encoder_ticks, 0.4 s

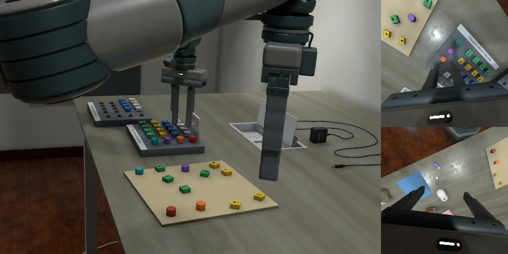R joints 104 44 -87 80 -82 104 -126, 674 -341 283, 0 0 -100, 29 96 0, 128. L joints 77 60 -76 100 84 -94 101, 592 415 92, 0 1 -100, -89 45 1, 34. Torso joints 611. Base. Camera 491 -1001 534, 9 95 -31, 100 -7 5
3234,2549,1054,2961,1116,3228,614,128,2927,2736,1188,3185,3005,974,3202,34,611,0,0,2048

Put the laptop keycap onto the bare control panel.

3233,2550,1054,2962,1116,3228,615,128,2947,2558,1158,3088,2981,977,3114,34,612,0,0,2048
